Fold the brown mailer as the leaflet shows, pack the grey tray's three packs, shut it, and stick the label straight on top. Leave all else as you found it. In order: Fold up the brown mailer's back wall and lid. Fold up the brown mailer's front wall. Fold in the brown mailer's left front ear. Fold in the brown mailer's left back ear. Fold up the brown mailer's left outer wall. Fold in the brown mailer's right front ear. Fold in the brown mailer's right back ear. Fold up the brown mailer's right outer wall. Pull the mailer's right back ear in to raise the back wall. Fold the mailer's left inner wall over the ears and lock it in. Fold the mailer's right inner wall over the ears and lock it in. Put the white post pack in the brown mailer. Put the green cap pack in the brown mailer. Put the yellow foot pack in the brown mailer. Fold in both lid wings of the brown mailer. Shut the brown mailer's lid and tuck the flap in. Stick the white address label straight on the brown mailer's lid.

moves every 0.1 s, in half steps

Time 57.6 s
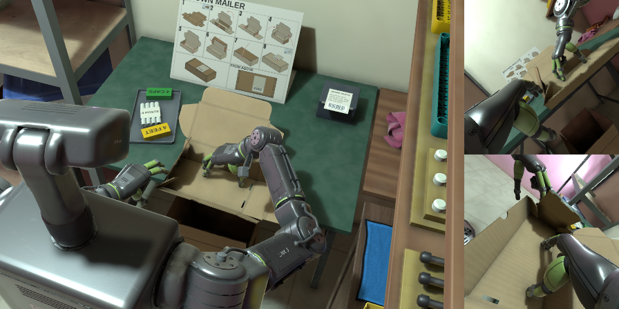C548 R498761460498600504408496540095t515493623i524603625m506602625r490540566l479539560e539717379 L447757448532584545452555431086t515503624i524401624m506403625r490460566l479461560e354742374

L440520520498488502500e462478488
Rm501496502 L434532523498500502500i502501500e444464498
L436536521498510502500i499503501e434454507
L454528514498510500500
Rt501502501 L480512506500506500500i498502501
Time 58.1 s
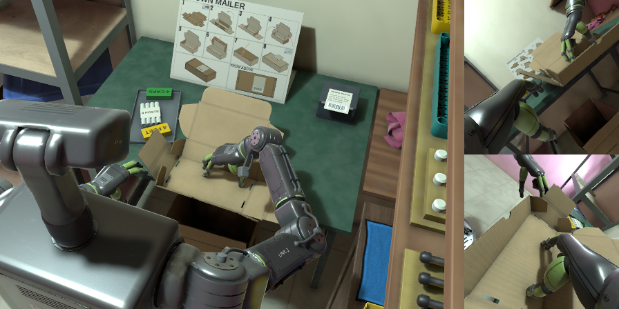C548 R498761460498600504408497540094t515493623i524603625m506602625r490540566l479539560e539717379 L431764453531585543451553431085t515503624i525402625m506403625r490460566l479461560e341734373

hold
Rm501497502 Li499501500
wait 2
Rt502502500
Rm501498502 L502500502
hold
L502500502
Rm501498502
Rm501498502
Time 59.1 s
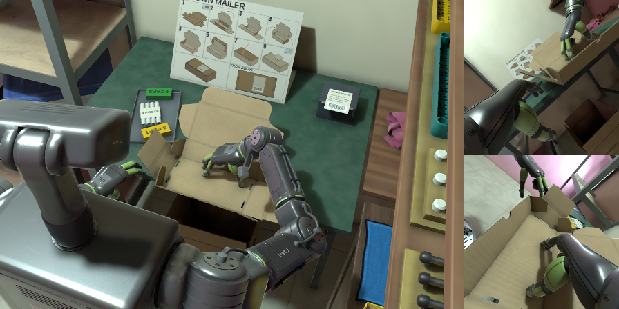C548 R498761460498600504408497540094t515493624i524603625m506603625r490540566l479539560e539717379 L431764453531585543450553431085t515503624i524404626m506403625r490460566l479461560e340733374

R502526490492502494500t501510503i500494500m500491501 L498498498498504502500t500507499i500493499m500493500
R502504490492512494500t500516501i500490500m500487500 L486490486490520510500t500509499m500490500
R502480490494520494500t501514501i500490500 L476482476482538518500
R500458492496520496500t500508499i500490499m500488500 L476474476478542524500i500496499
R498444488498514498500t500508499i500489500m500488500 L484464478478540526500
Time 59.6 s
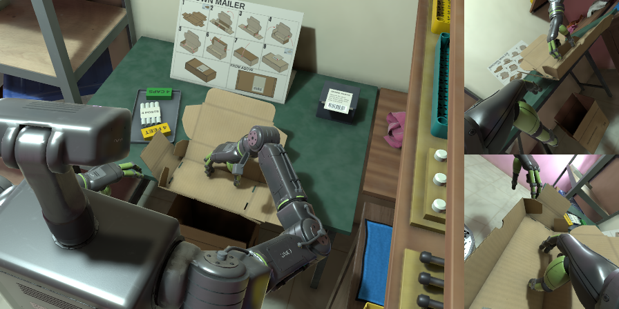C548 R498757458500600500413499550068t515507625i524590626m506590625r490540566l479539560e542717377 L427761449529592526430539440096t515512623i524396625m506394625r490460566l479461560e327713392

R500446482500508500500t500504500i500489500m500490500 L500454488480534528500e493410590
R502452476t500505500i500495500m500495500 L514444496482530528500i500499500e517462568
R502454476t500503500m500499500e520482494 L528436498484530528500e539504562
R500450474t501515498i499494499m500494499r500500498l500500498 L536428498482534532500e561522574
R508458470498508502500t500501500i500498500m500498500r500500499l500500499 L552436500484534528500
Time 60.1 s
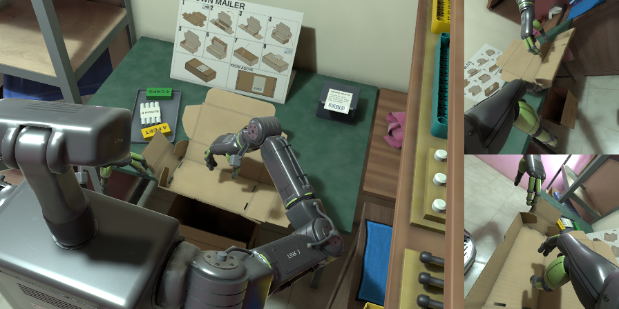C548 R498743453500600501415499553049t515516624i524580625m506580625r490540566l479539559e547713375 L431746447506600504408507460096t515512623i524394624m506394625r490460566l479461560e333704413

R524480466494528508500t500510499i499493500m500493499r500500498l500501498 L580462503492528516500
R534498462490540514500t499494501i500502501m500502501r500500501l500500501 L602486509498522506500
R538502460490544516500i500502500 L608496511500520500500
R538502460490546516500 L606498515500524500500
R538500458490546516500m500501500 L604502523500534500500
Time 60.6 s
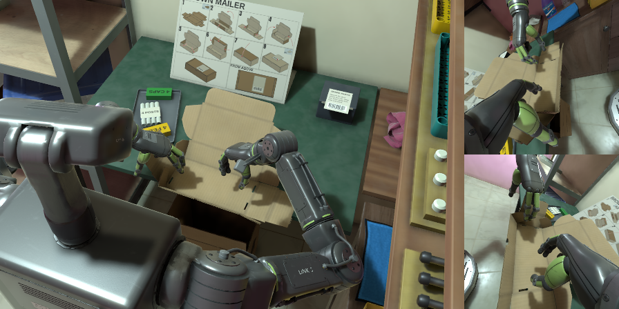C548 R506741443486599495439496579048t515516625i523579625m506579626r490540566l479539560e556715360 L457742450499600500401499484096t515512623i524394624m506394625r490460566l479461560e363713431

R538500460490544516500 L598510529502544498500
R536502460488544516500 L592524531502548498500
R536502460488544516500 L572546527500538498500
R536502460490546514500 L540574520500520498500
R526502468492536512500 L510584512502506498500
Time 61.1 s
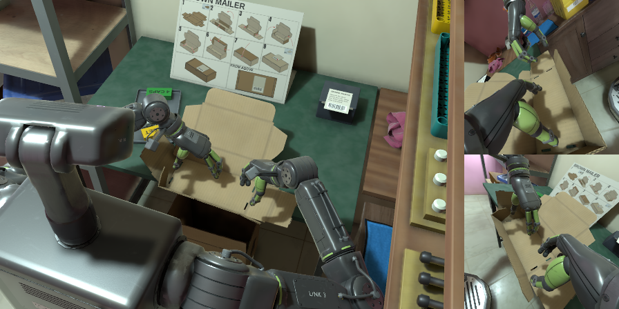C548 R516742432469595495478498598049t515515625i523579625m506579625r490540566l479539560e562714341 L479752457499600499402499519096t515512623i524394624m506394625r490460566l479461560e388715436

R510500482494518506500 L496566504
R500498496 L494546500
L496538500
R490504492 L494540500
R474516472 L492538498
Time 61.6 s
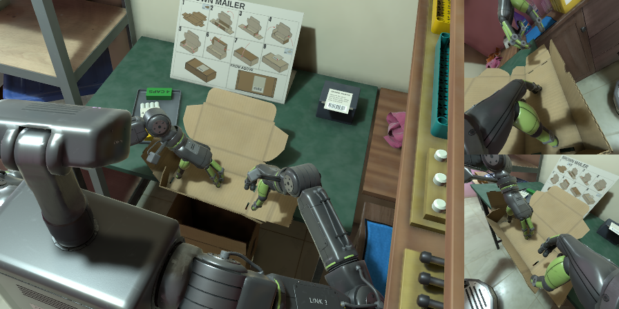C548 R517742429466594496486500599049t515515625i523579625m506579625r490540566l479539560e563713337 L479762458503600501402503519096t515513623i524394624m507393624r490460566l479461560e388719433

R470534466 Lt501499500m499501502
R482552480
R498558502 Lt501498501m499500503
R518550526 Lt501497501
R528528546 Lm499500503
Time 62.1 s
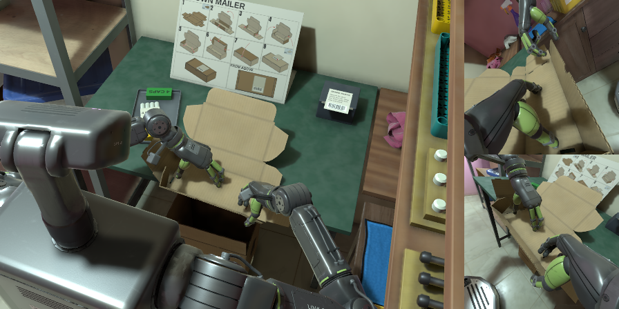C548 R514755426466594495486500599049t515515625i523579625m506579625r490540566l479539560e560717334 L480762458504600501402504519096t515514622i524394624m507394624r490460566l479461560e388720433

R526502560 Lt501496501
R513482566
R489476564 Lm498500503
R464478556t501502499 Lt501495502
R444486544502500500500
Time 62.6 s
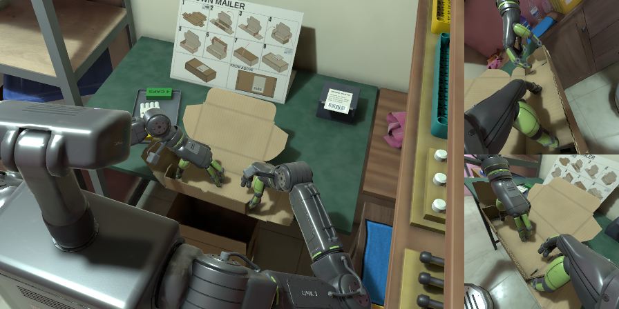C548 R514752441466594495486500599055t511509624i523579625m506579625r490540566l479539560e556720349 L480762459505600501402504519096t515514622i524394624m507394625r490460566l479461560e388720433

R432498527t505506499 Lt501495501
R428516501t505505500 L490538496498500512500t501495501
R446520488t504503500 Lt501495501
R474512492
R504500502t502500501
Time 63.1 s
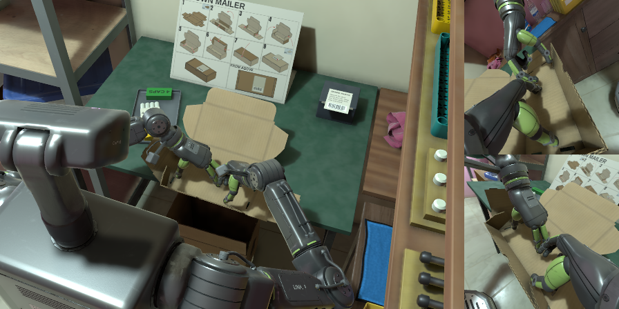C548 R499754443466594496485499599047t516517624i523579625m506579625r490540566l479539560e551725353 L479761459504600501402504519096t515512623i524394624m506393626r490460566l479461560e388719433

R532488512
R550482514t500498501
R558484506t499498500 Lm499502501
R562494495t498498500
R572504493
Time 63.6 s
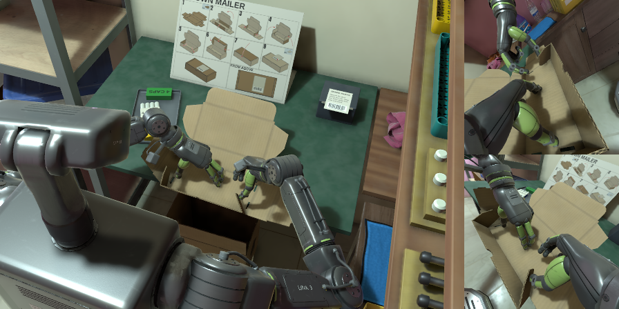C548 R512751444466594496486499599049t517515625i523579625m506579625r490540566l479539560e555720351 L479762459504600501402504519096t515513622i524394624m506393625r490460566l479461560e388719433

R578514491
R580518489t499499500
R578516495 Lm499503502
R578508513 Lt500495501
R562504519 Lm499503503
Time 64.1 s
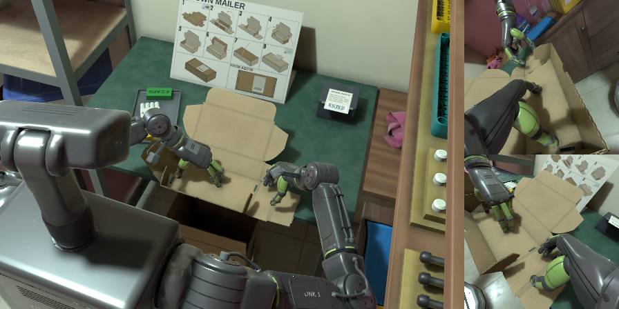C548 R534754443466594496486499599050t515514625i523579625m506579625r490540566l479539560e559717347 L479762459504600501402503519096t515513622i524394624m506393625r490460566l479461560e388719433

R530502514
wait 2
Lm499505502
hold
Lm499506502
R502504504 Lt501497500
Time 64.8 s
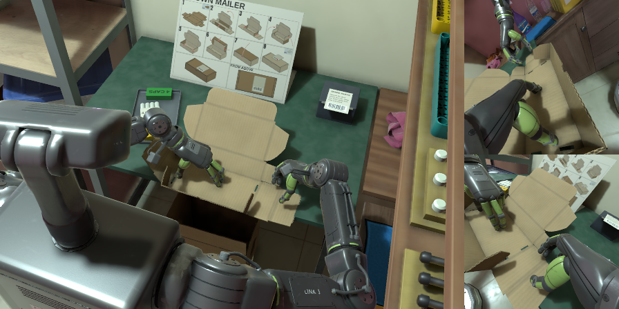C548 R538755445466594496486499599050t515514625i523579625m506579625r490540566l479539560e559716348 L480762459503600501402503519096t515511623i524394624m506391625r490460566l479461560e388719433

Lm500507503
hold
Lm500508503
L490538496t501496501
hold
R512502512500502498500 Lm500509503
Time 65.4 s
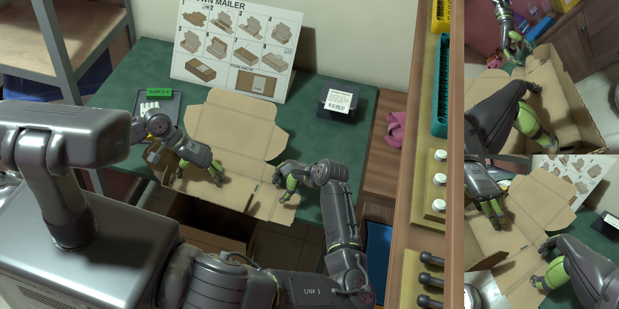C548 R538755445466594496486499599050t515514625i523579625m506579625r490540566l479539560e559717348 L480761459504600501402503519096t515513622i524394624m506392625r490460566l479461560e388719433

R534504532500506494500
R538508546500514486500
R520514550502522478500 Lm500509503
R488512540502518482500
R458506526 Lm500510503
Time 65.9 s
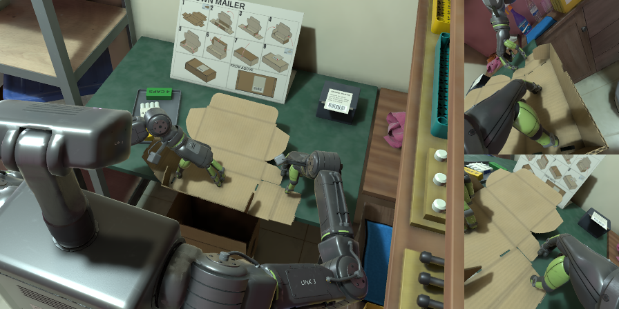C548 R542758456478598500499500600048t515514625i523575625m506579625r490540566l479539560e556716356 L480761459504600501402503519096t516513622i524394624m505392625r490460566l479461560e388719433

R444492502500496506500i501506501
R444472472498486516500i501506501
R436468463498480520500m502500500 Lt499495501m500505503
R418480471496480518500i501500500 Lm499498503
R408502495496484512500i500499500m503501502e488510514 Lt499496501m499492503
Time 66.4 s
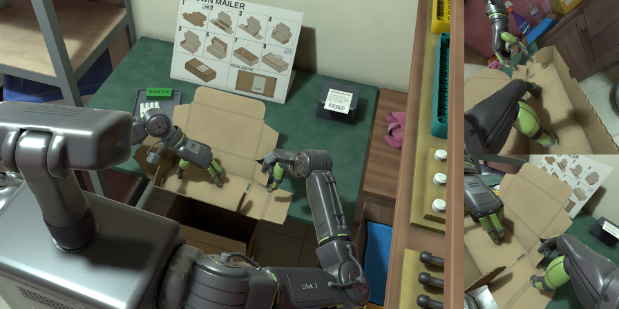C548 R527751450467594498489499599050t515514625i524581626m505578624r490540566l479539560e557717353 L480761458505600501402504519095t516511622i524394624m507407626r490460566l479461560e388720433

R414520521496488506500m503503503 Lt499496501m499487502
R446512530i499499500m503501501 Lm499487501
R470510514m504504501 Lm500487501
R500504490i498495500m504507501 Lt497497500m500486500
R532496466i497494499m504508501 Lm500486500
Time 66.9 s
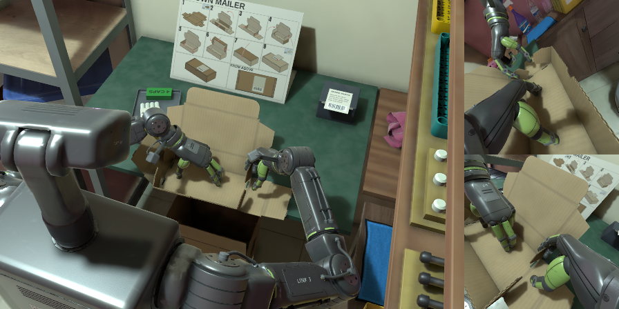C548 R520752453467594497487499599050t515514625i525582626m505578626r490540566l479539560e554719358 L479761459504600501402504519096t517510623i524394624m506400625r490460566l479461560e388719433

R550494446m505507501 Lt496497500m500485500
R549498430i498496499m504504500 Lt496497501m500485500
R541504420
R535508418498500502500i499498500m501498499
R525504438i500501501m498497500 Lm500497500
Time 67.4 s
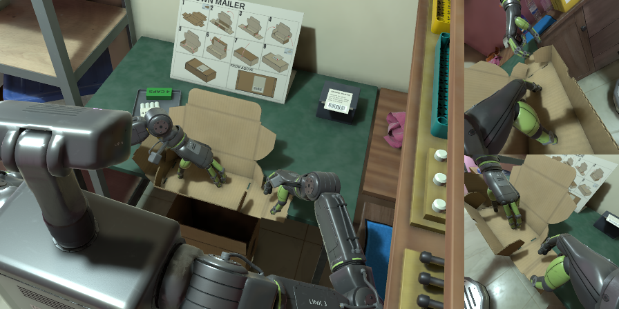C548 R532753432466594496486499599051t515514625i523577625m510583626r490540566l479539560e562715338 L480761458502600501402502519096t514509623i524394624m506385625r490460566l479461560e389719433

R510502474i501502501m497496500 Lt499498500m501500500
R500500498m497497500 Lt500498500m501504501
Ri501501500 Lm501507502
Lm501509502
Lt500497500m500511502
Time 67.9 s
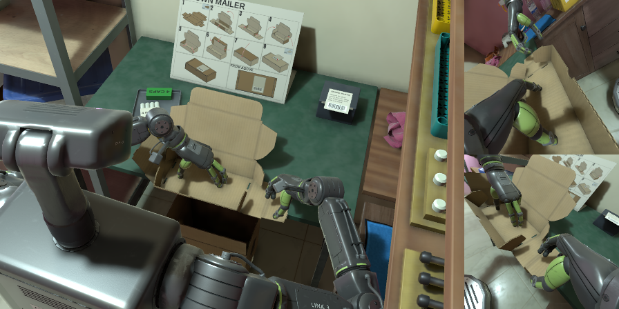C548 R532753431466594496486499599050t515514625i524579625m506580626r490540566l479539560e563713334 L480762458501600501402501519096t514510623i524394624m506383623r490460566l479461560e389719434

Lt500497501m500513503
Lt501496501m500515503
Lm500517504
Lm500518504
Lm500520504
Rt500499500i500501500m500501500 Lm500522504
R496508480510498492500t500487500i500513500m500513500 Lm500521504
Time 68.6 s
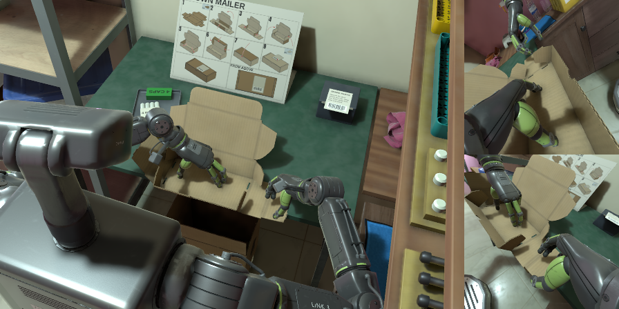C548 R532753431466594496486499599050t515514625i524579625m506580626r490540566l479539560e563713334 L480762458502600501402502519096t515512622i524395624m506388623r490460566l479461560e389719433

R492520448528496482500t500483500i500517500m500517500 Lm500521504
R487524426538496476500 Lm500520504
R483524422542496474500 Lm500519503
R481532434540498478500 Lm500518503
R480542452540502484500e473502424
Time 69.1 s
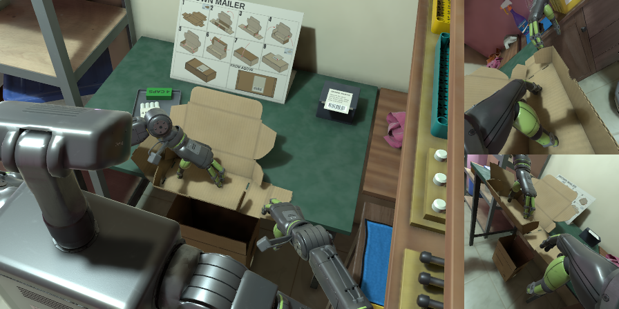C548 R531759414487595527480471594084t515497625i524596625m506596626r490540566l479539560e564704309 L480761458504600501402503519096t515512622i524394624m506396625r490460566l479461560e389719433

R478554472538506492500 Lt501495501m500514503
R478570488536510500500 Lm500512503
R484576506536518504500
R486570522534524504500 Lm500510503
R486556540530532504500 Lm500509503
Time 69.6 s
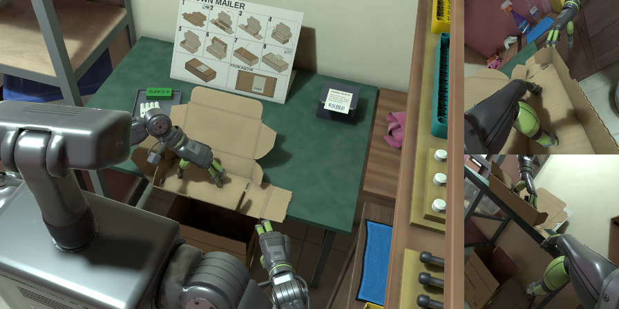C548 R526777412494580559491440580084t515497624i524596625m506596626r490540566l479539560e539728295 L480761458504600501402504519096t515512622i524394624m506398625r490460566l479461560e388719433

R490532560524540502500 Lm500508503
R494498560514538500500
R496462538506524498500 Lm500507503
R498438520500508500500m500501499 Lt500496501m502506503
R496432512496500500500 Lt499496501m503505503
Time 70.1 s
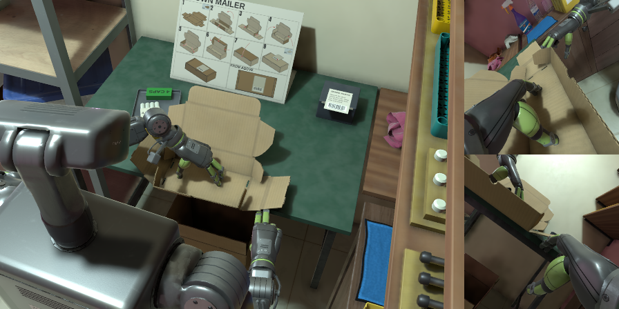C548 R525774422510572568511431572083t515497624i524596625m507595626r490540566l479539560e509744299 L480761459504600502402504518096t517511623i524394624m504397626r490460566l479461560e389719433

R488432512492498502500
R476434514484500502500m500502500e496508516 Lm504504503
R464442516478502502500 Lt498496501m504503503
R454452518480500504500i500503499 Lm505502502
R448470520484492502500 Lm505502502
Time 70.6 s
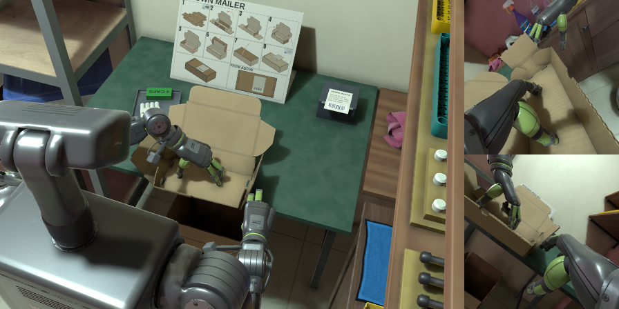C548 R517758425509581557513442580084t515497624i523595626m506597625r490540566l479539560e506747304 L480761459505600502402504518096t517510623i524394624m505397626r490460566l479461560e388719433

R446492524492480500500m500499500 Lm505501502
R458504522498476500500i502503500 Lt497497501
R476506512i503504500 Lm505500501
R500502500500500502500i503505500 Lm505499501
R528496490500516502500i504504499 Lt496497500
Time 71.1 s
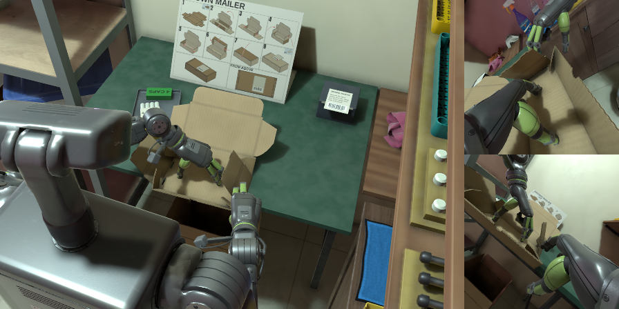C548 R510757429503583555505445583084t515497624i521596625m506596625r490540566l479539560e510748308 L480761459504600502402504517096t517510623i524394624m506397626r490460566l479461560e388719433

R550502482498522500500i504503499 Lm505498501
R560518476496514500500i503501500 Lm503499501
R560530470496500500500i502500500 Lm501501501
R554538460498490500500i500498501 Lt499497501
R540530462498490500500i499497500 Lt501497501m500505502
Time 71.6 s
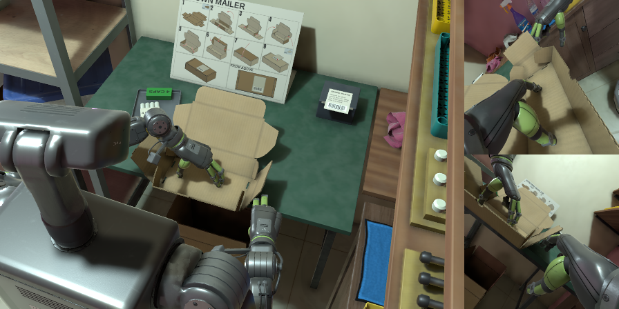C548 R524762420506584554510446584086t515497624i526599625m506596625r490540566l479539560e516743299 L480761458503600501402503519096t512510622i524394624m510390625r490460566l479461560e389719433

R520514482498494500500i498498500 Lm499506502
R504504498 Lt503496501m499507502
Ri499500500 Lt504496501m498508502
Lm497509503
R500500504 Lt504497501m497511503
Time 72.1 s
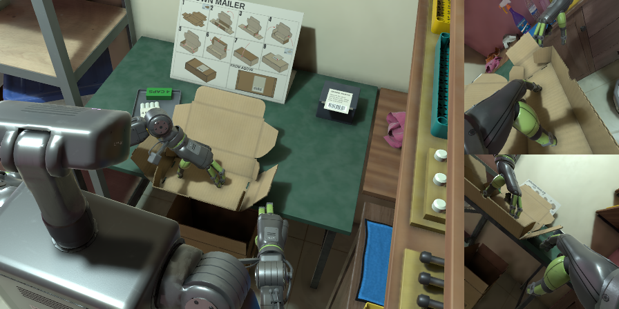C548 R526764417505584553508446584084t515497624i524597625m506596625r490540566l479539560e521739296 L480762458503600502402502520096t512511622i524394624m510389624r490460566l479461560e389719433

Lt505497501m496512503
R502500506 Lm496513503
Lt506497501m496513503
R500500504 Lt506496501m495514503
Lt507496501m495514504
Lm495515504
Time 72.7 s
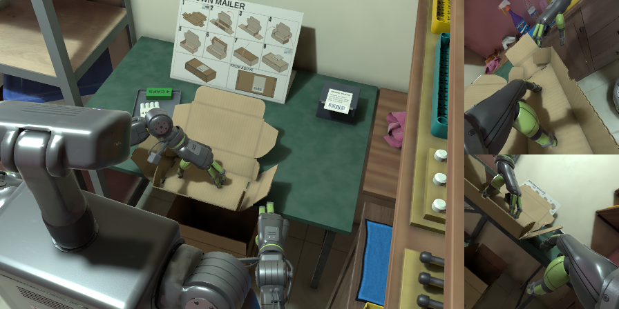C548 R526764417505584553508446584084t515497624i524597625m506596625r490540566l479539560e521739296 L480762458503600502402503521096t513512622i524394624m508390624r490460566l479461560e389719433

Lt508496501m495516504
Lm495517504
Lt509496501m495518503
hold
Lm497519503
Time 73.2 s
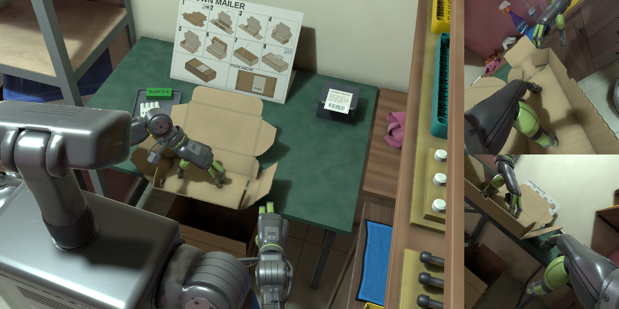C548 R527764417505584553508446584084t515497624i524597625m506596625r490540566l479539560e521739296 L480762458503600501402503521096t515513622i524394624m505391624r490460566l479461560e389719433

Rt500502500i500497500m500498500 Lt508495501
R502496490490484500500t500512500i500487500m500488500e548474496 Lt507495502m498519504
R504490474478462498500i500487500m500488500e614434493
R504474472470452496500t500511500i500488500m500488500e652402513 Lm498519503
R500456482468452494500t500510500i500488500m500488500 Lt503494501m499518503
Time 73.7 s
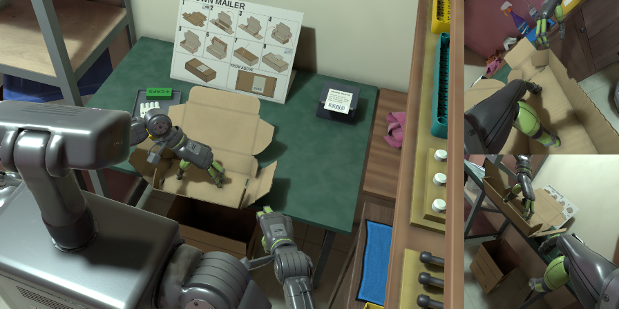C548 R527760412495592539483461590058t515510625i524582625m506583625r490540566l479539560e542727297 L480762458504600501402504520096t518514622i524394624m504394625r490460566l479461560e389719433

R494436500466456490500t500510500i500488500m500488500 Lt502495501
R488418516466462488500t500510500i500488500m500488500e579446589
R484410526466466486500t500510500i500495500m500495500e535500608 Lt503495501m500517503
R482412532468466488500t500509500i500496500m500495500e509528628 Lt502495501
R488430548474462490500t500505499i500496500m500496499e495528644 Lt501495501
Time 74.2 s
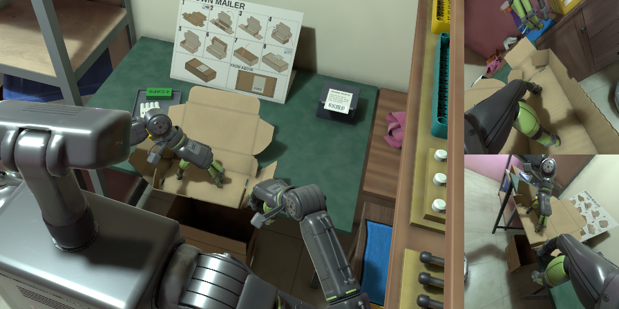C548 R523738416496600508449491585030t515524625i524569625m506569625r490540566l479539560e560717322 L480761458504600501402504520096t519513622i524394624m505393625r490460566l479461560e389719433

R497464576480458494500t500503500i500498500m500497500e487516648
R499490598486454498500t501507498i500497499m500497499l500500499 Lt499495501
R501504604492454502500t500501500i500501500m500500501l501500500 Lt498494501m500518503
R501510606494454504500m500501500
R503512604494458502500e463462622 Lt497494501
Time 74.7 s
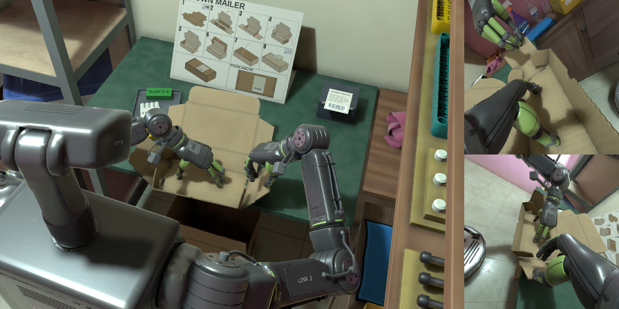C548 R522737442496600495417499556025t515527624i524567625m506567625r490540566l479539559e554717361 L480761458504600501402504520096t518513622i524394624m506393625r490460566l479461560e389719433

R503510596494460502500 Lt496495501
R505508580496466502500
R503508570496472500500 Lt495495501
R502510558496476500500 Lm500517503
R500520534 Lt494494501
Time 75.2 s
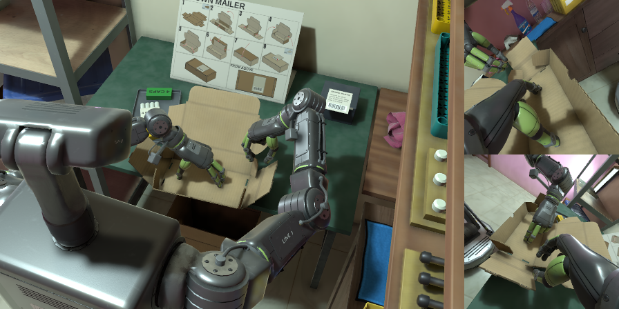C548 R522740461496599489405500530026t515527624i524567625m506568625r490540566l479539559e540702388 L480761458504600501402504519096t518513622i524394624m506394625r490460566l479461560e389719433

R500534512
R500540500502500500500 Lt493494500
R500538500 Lt493494500
R500538502 Lt492494500
R498534502
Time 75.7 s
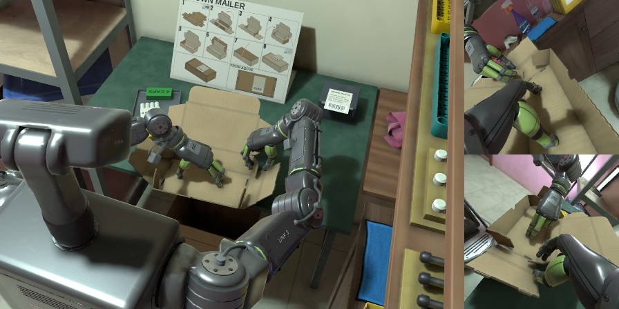C548 R522750461497599490404500530026t515527624i524567625m506568625r490540566l479539559e537704390 L480761458504600501402504519096t516512622i524394624m506394625r490460566l479461560e389719433

R498520502
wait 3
Lt493495500
R500500500 Lm500517502
R500500498
Lt493495501
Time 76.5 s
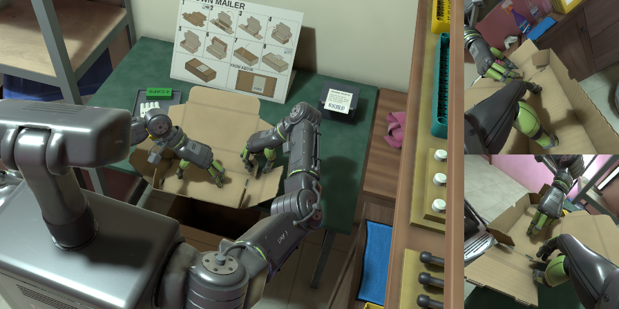C548 R522752461497599490405500530026t515527624i524567625m506568625r490540566l479539559e537706389 L480761458504600501402504519096t516512622i524394624m506394625r490460566l479461560e389719433

hold
hold
Lm500516503
hold
Rt500504500i500495500m500495500
R496498500 Lm500515503
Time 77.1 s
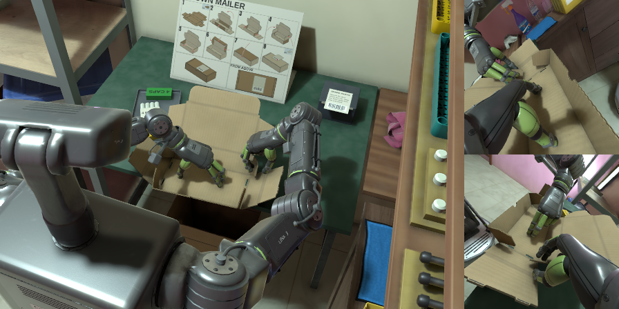C548 R522752461497599490405500530022t515528624i524565625m506565625r490540566l479539559e537706389 L480761458504600501402504519096t514512622i524394624m506394625r490460566l479461560e389719433

R494498500502502498500t500504500i500495500
R494500498t500504500i500495500m500495500 Lt495495500
R494500498502502500500i500495500m500495500 Lt496495500m501515503
R494498500504502500500t500504500i500495500m500495500
R494498500504502498500t500504500i500495500m500495500 Lt496495501
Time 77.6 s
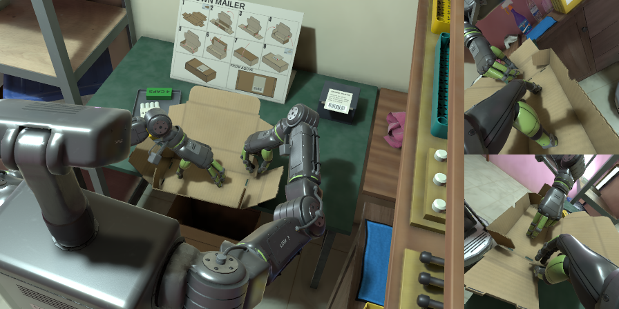C548 R520751461498600493405500531009t515534624i524558626m506558625r490540566l479539559e538708387 L480761458504600501402504519096t515512622i524394624m507394625r490460566l479461560e389719433

R494500498502502498500t500504500i500495500m500495500
R492502494506506498500t500504500i500494500m500495500
R488504488518512494500t500504499i500498499m500498499 Lt496495501
R484508480526514492500t502516494i498494497m499493496r500500498l500501498 Lm500515503
R482510478528514492500t503526488i497490494m499489493r500500497l500500497
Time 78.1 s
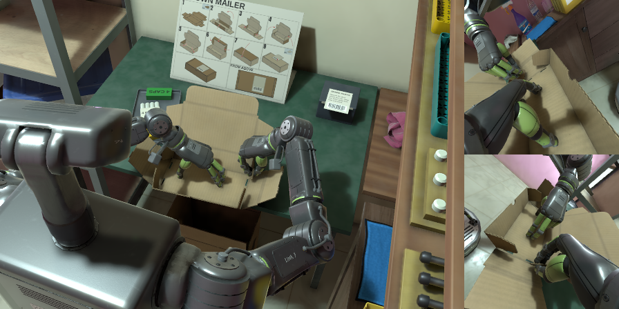C548 R518752458503600508408500540000t515538624i523551624m506556625r490540565l479539558e543716377 L480761458504600501402504519096t515512622i524394624m507394625r490460566l479461560e389719433

R482512480528514492500t504528487i497489495m499486492
R484514480528512494500i498489495m499485492r500500497l500500497 Lm500514504
R484516480530512494500r500500497
R484516480530510494500i498488494l501501498e513530432
R488518482524508494500r500500497l501501498
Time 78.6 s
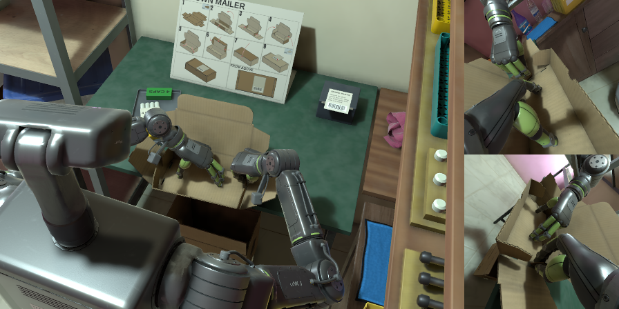C548 R514755454512593534413493549000t514540623i525550624m509554624r490540561l479540555e547726358 L480761458504600501402504519096t514512622i524394624m507394626r490460566l479461560e388719433

R492524490512504496500 Lm499514502
R496524498t505526487i495490495r500501497l500500498 Lt497496501
hold
R500512502t506526487m496488494l500501498
Lt499495501
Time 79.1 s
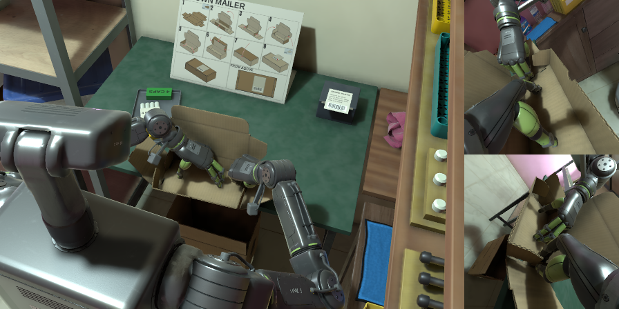C548 R513758453514592538414492550000t513540623i522551624m507554624r490541557l479541552e547728354 L480761458504600501402504519096t514512622i524394624m506395626r490460566l479461560e389720433

Rt507525488i498488494r499501499l500501499
R504508506498500500500 Lm500513502
hold
Rr500501499 Lt500496501
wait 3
Lt500496501m499513503
hold
Lt501496501
Rt508525488i495487494m500488494r500501500
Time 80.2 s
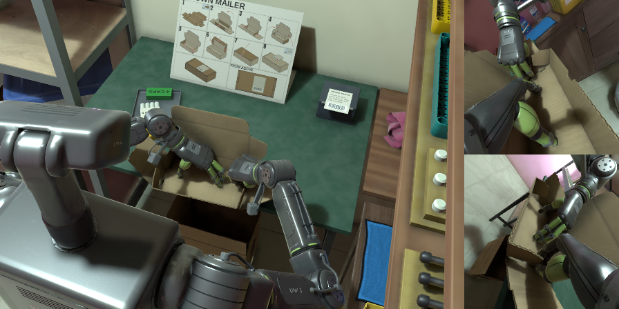C548 R513758453513592538414492550000t514540623i524550624m505554624r490542556l478541551e547728354 L480761458504600501402503519096t514512622i524394624m506394625r490460566l479461560e389719433

Lm500513503
hold
hold
Lt501497501
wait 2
Lt502496500m500512502
Lt502496501
